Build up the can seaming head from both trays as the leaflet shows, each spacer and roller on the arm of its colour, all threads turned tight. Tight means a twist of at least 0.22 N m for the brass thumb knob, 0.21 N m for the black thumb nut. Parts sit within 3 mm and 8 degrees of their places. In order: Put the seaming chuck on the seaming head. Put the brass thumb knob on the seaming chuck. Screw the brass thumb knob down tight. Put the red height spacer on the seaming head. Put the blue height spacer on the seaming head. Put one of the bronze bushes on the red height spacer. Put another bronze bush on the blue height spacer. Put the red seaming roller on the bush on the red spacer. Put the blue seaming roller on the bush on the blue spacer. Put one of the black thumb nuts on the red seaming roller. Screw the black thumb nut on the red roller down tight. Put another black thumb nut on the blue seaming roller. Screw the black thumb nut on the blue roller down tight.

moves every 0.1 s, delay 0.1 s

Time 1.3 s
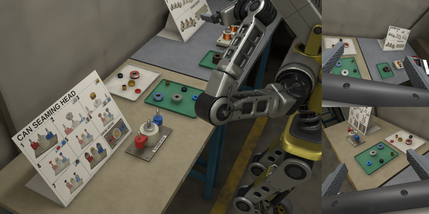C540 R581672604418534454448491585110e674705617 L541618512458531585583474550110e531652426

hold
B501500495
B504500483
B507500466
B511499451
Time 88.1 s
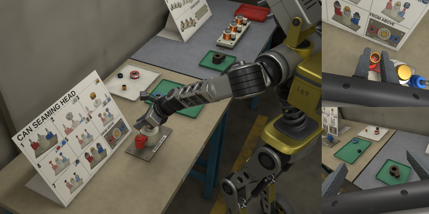C540 R613672623407534487483491598110e705705601 L472714477434572523532500595019e550630425

L499508500
L499511500
L500513500
L500514500
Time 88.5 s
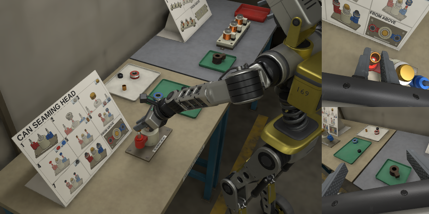C540 R613672624407534487483491598110e705705601 L472718477434572523532500595019e548635423

L500514500
L501514500
L501513500
L500509500
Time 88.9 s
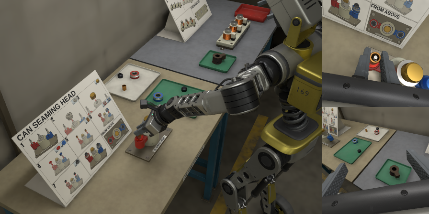C540 R613672624407534487483491598110e705705601 L472724477434572523532500595019e546641421

L500505500e500509496
L500502500
hold
hold
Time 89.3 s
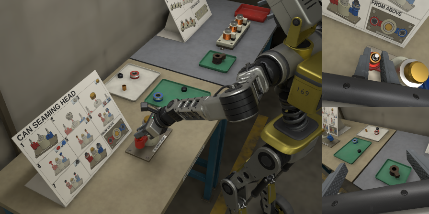C540 R613672624407534487483491598110e705705601 L472726477434571523532500595019e546643420

L501502500500500500510
hold
hold
hold
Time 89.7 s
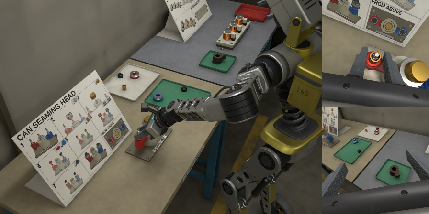C540 R613672623407534487483491598110e705705601 L472726477434571523532500595029e546644420

L500499500
L499496500
L501492499
L507485498
L511479501
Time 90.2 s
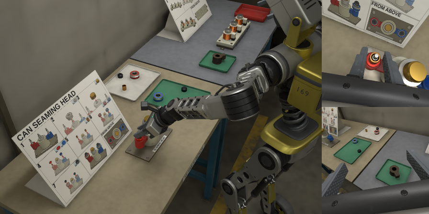C540 R613672623407534487483491598110e705705601 L473723476434572523532500595029e548640420

L510473515500501500500
L504474530500503500500
L494484542500504500500e475496513
L487494549500505500500e461511513
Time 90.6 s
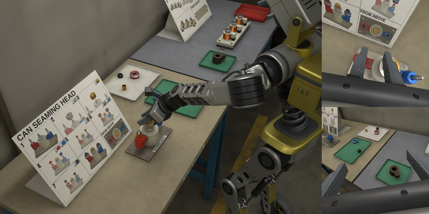C540 R613672624407534487484491598110e705705601 L475713488435572525536500593029e546635424

L484497552500505501500e456521513
L485497552501506501504
L485499551501506501500
L485502551500506501504
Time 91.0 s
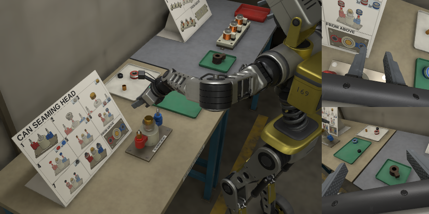C540 R613672624407534487484491598110e705705601 L468712510436571531543500590033e527646430

L485505552500506501500
L485508552501505501500
L486511551501505501500
L486513550501506502505
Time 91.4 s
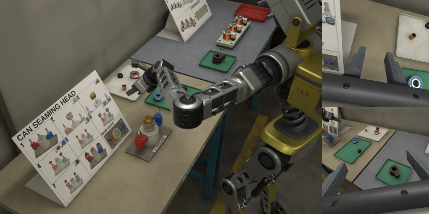C540 R613672623407534487483491598110e705705601 L462715532439570536550500587036e512674442

L486515550501506502500
L487517550501506501503
L487520549501506501500e492533545
L487521548501505502500e495525544
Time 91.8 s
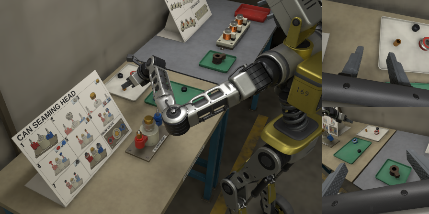C540 R613672624407534487484491598110e705705601 L456723554441570541557500582044e507694462

L487521547501505502500
L487521545501506502500
L488519541501505501500
L491517533501504501500
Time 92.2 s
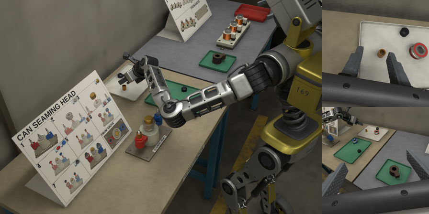C540 R613672624407534487484491598110e705705601 L451732573444569546563500577044e507702480

L494515521501503501500
L496513511501502501500
L498506504
L499502501500501501500
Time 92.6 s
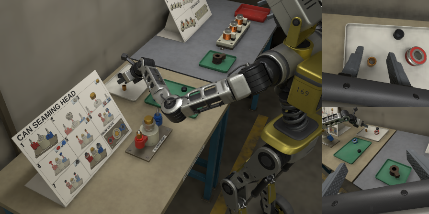C540 R613672623407534487483491598110e705705601 L449737579445568548566500575044e508704486

hold
hold
L500508498500500500487
L500517498
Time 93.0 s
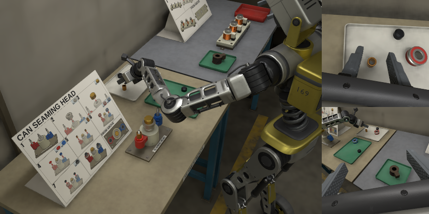C540 R613672624407534487483491598110e705705601 L449739579445568549566500575031e508704486

L500522499
L500520500
L500513500
hold
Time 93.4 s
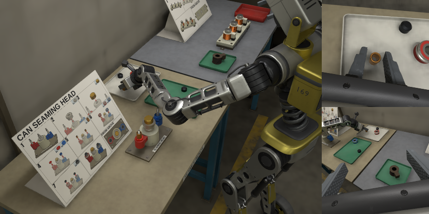C540 R613672624407534487483491598110e705705601 L449747579445568549566500575031e509707487

L500501500
L500500500500499500469
hold
L500500500500500500500
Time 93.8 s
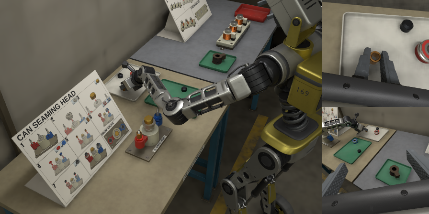C540 R613672624407534487483491598110e705705601 L449747579445568548566500575019e509707487

hold
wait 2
L500489499
L502477498
L506465491500503500500
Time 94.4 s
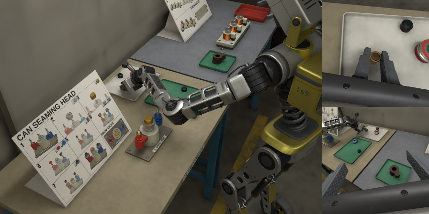C540 R613672624407534487483491598110e705705601 L449744579444568548566500575019e508706486

L512461482500505500500
L518467471500506500500
L523477463500507499500
L525484458500508499500
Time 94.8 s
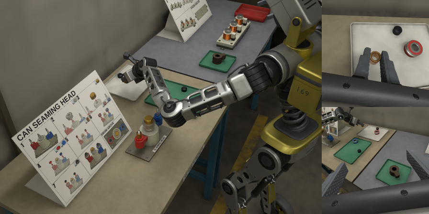C540 R613672624407534487483491598110e705705601 L455729569448567552571500570019e506699469

L526486457500508500500
L526487457500507500500
L526487457500507499500
L527487457500508499500
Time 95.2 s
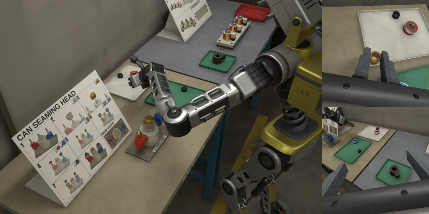C540 R613672623407534487483491598110e705705601 L466723550454567558578500562019e510681446

L527486456500508500500e524423463
L527486456500508499500e531422472
L526486457500507499500e536429481
L525488459500507500500e538433491
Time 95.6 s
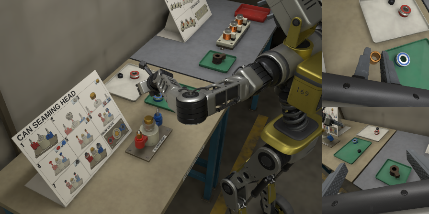C540 R613672623407534487483491598110e705705601 L477717532461567563585500553019e523649433

L523489461500506500500e537429508
L520489464500506500500e533427527
L520491467500506500500e527438535
L517498475500504500500e517465523
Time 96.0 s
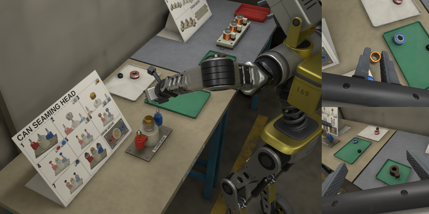C540 R613672623407534487483491598110e705705601 L487712515467568566590501545019e537621441

L510506484500502500500e506494502
L504509492
hold
hold
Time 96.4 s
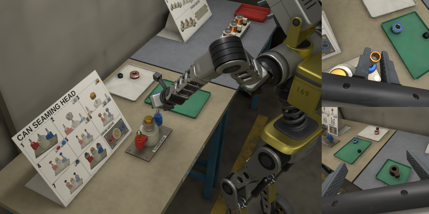C540 R613672623407534487483491598110e705705601 L491714509469567567591500542019e539620441

L501500500
L500503499
L500507499
L500510499
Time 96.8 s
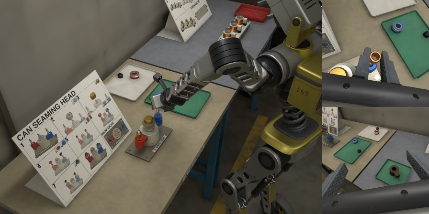C540 R613672624407534487483491598110e705705601 L491715509469568567591500542019e538621439

L500512500
L500514500
L500514500
L500514499
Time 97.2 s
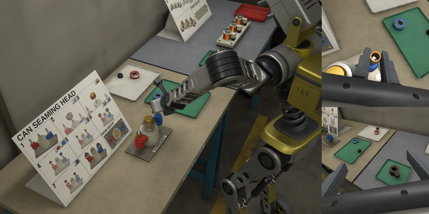C540 R613672624407534487483491598110e705705601 L491721509469567567591500542019e536630433

L500514499
L501511500
L501507500
hold
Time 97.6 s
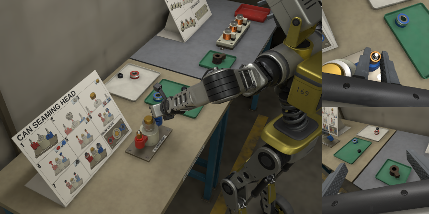C540 R613672624407534487483491598110e705705601 L491726509469567567591500542019e535639428

hold
hold
L501500500500500499510
hold
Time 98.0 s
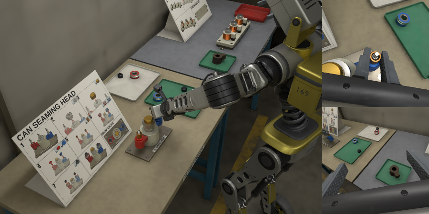C540 R613672624407534487483491598110e705705601 L491726509469568567591500542023e535638428

L500500500500500500500
hold
L500498500
L500495500
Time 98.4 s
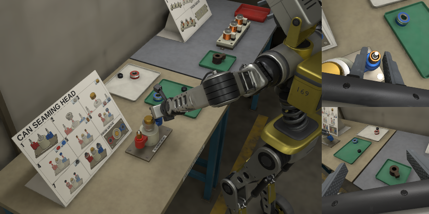C540 R613672623407534487483491598110e705705601 L491726509469568567591500542029e535637429

L501490496
L503484491
L503480498
L499480513500499500500
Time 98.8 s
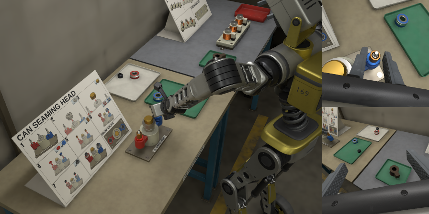C540 R613672623407534487483491598110e705705601 L492721507469568567591500542029e537625436

L494487525500498500500
L491498529500497500500e491548470
L491505530e483565470
L489506533500498500503
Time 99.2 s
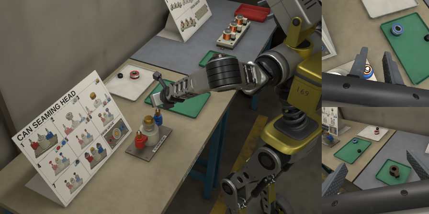C540 R613672623407534487483491598110e705705602 L489717518467568566589500545029e533641428

L487508540500496500500
L484509546500495500508
L483509548500496500500
L484510548500496500508
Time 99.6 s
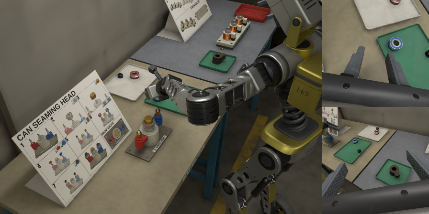C540 R613672623407534487483491598110e705705601 L483720536464568564587500550040e517664435

L484510548500495500500
L484510548500495501508
L484510548500496501500
L484510548500496500508
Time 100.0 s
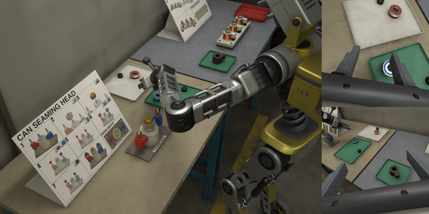C540 R613672623407534487484491598110e705705601 L476724557459568561583500555056e507684454

L484510548500496500500
L484510548500496501508e493522552
L484511547500496501500
L484510547500495501500
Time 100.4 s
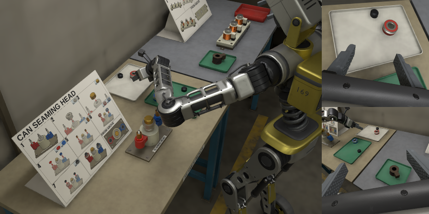C540 R613672623407534487484491598110e705705601 L469728578456568559580500560072e504695477

L484511547500495500500
L484510545500496500500
L485510540500497501500
L488511532500497501500
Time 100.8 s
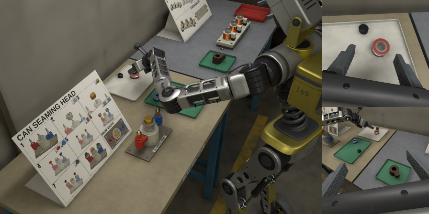C540 R613672624407534487484491598110e705705601 L463733598452568555575500566072e506698500

L492513520
L495512509500499501500
L497507502
hold
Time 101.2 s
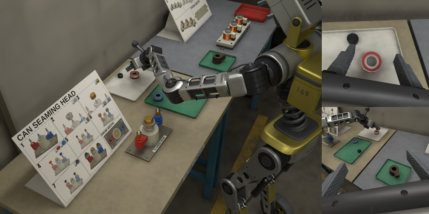C540 R613672624407534487483491598110e705705602 L460737606450568554574500568072e509699508

hold
L500509499500500500487
L500518498
R500500500 L501522499
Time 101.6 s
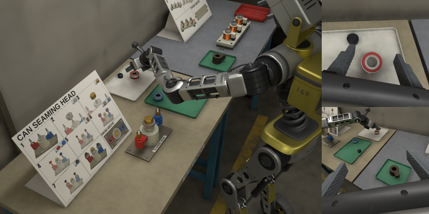C540 R613672623407534487483491598110e705705601 L460740606450568554574501568059e510700508

L500518500
L500512500
hold
L500501500
